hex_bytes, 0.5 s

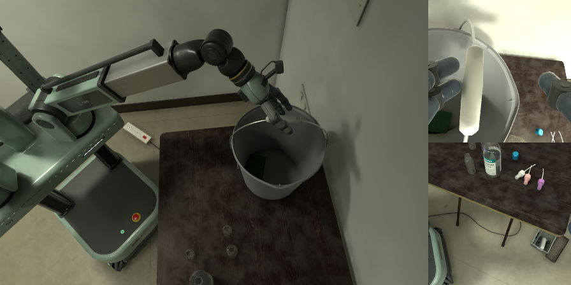R -419 732 -155, 67 64 37, 50 -3 -87, 126, tips 0 -75 146, 12 74 147, -12 74 147. L 124 646 395, 65 67 -36, -6 -42 -90, 72, tips 0 45 145, 12 -44 147, -12 -44 147. Camera 1066, -7 89 46, 100 8 0

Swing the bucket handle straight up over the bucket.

8008008018008008000008008008008008008008008008008377945EA8008008002148008F2800800711800800705806
